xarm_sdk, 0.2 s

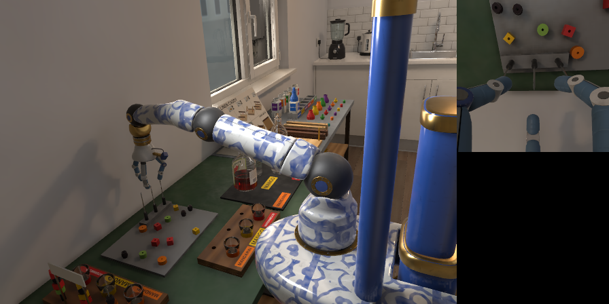R 721 -76 162, 6 -2 -100, 50 86 1, 60, tips 0 -38 147, 33 19 147, -33 19 146. Base. Camera -103 709 707, 48 -79 -39, -87 -48 -9
arm.set_servo_cartesian([720.7, -76.5, 161.9, 179.3, 3.6, 149.6])
arm.set_gripper_position(358)
arm.move_thumb(0.0, -37.6, 146.6)
arm.move_index(33.3, 19.3, 146.8)
arm.move_middle(-32.5, 19.1, 146.2)
base.move(0.0, 0.0, 0.0)

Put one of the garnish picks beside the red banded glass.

arm.set_servo_cartesian([723.1, -76.7, 162.1, 178.9, 4.1, 149.6])
arm.set_gripper_position(359)
arm.move_thumb(0.0, -37.7, 146.6)
arm.move_index(33.4, 19.2, 146.8)
arm.move_middle(-32.6, 19.1, 146.1)
base.move(0.1, 0.1, 0.0)
